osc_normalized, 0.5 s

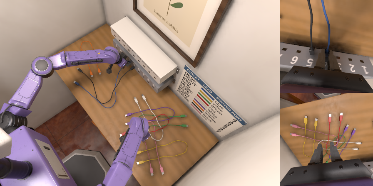R 516 -138 175, 11 0 -99, 0 100 0, 26. L 735 280 121, 49 1 -87, -1 100 0, 14. Base. Camera 355 -303 1220, 26 31 -91, 78 -63 1

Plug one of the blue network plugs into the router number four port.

[-0.002, -0.003, 0.002, 0.000, 0.000, 0.000, 0.45, -0.072, -0.007, 0.004, 0.002, 0.034, -0.002, 1.00, -0.001, 0.000, 0.000]
